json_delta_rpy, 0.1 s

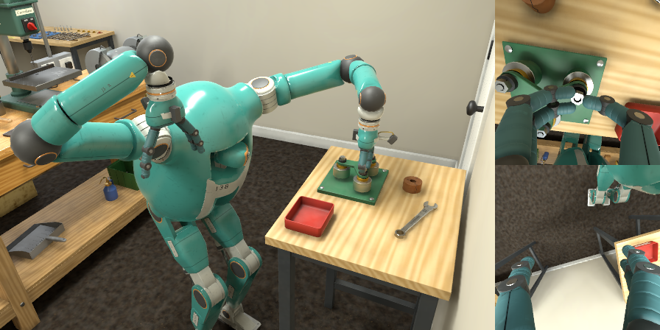R 280 -300 1161, 0 0 -100, 0 100 0, 126, tips 0 -75 146, 12 74 147, -12 74 147. L 470 257 938, -2 0 -100, 35 -94 -1, 8, tips 0 15 129, 12 -11 131, -12 -9 130. Base. Camera 957 -749 1591, -61 62 -50, 73 68 -5

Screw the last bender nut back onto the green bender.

{"left": {"position": {"x": -0.8, "y": -0.4, "z": -0.1}, "rotation": {"roll": -0.4, "pitch": -0.4, "yaw": -12.7}, "grip": 0.00}}
